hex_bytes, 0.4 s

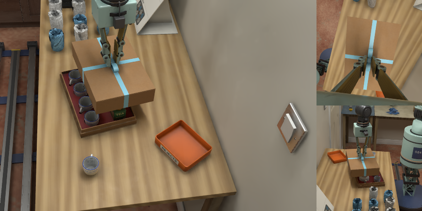R -64 871 976, -1 100 -1, 92 1 39, 17. Camera 1067, 8 74 66, 99 -11 0

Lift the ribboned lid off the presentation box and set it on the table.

810C63805800800800F4B
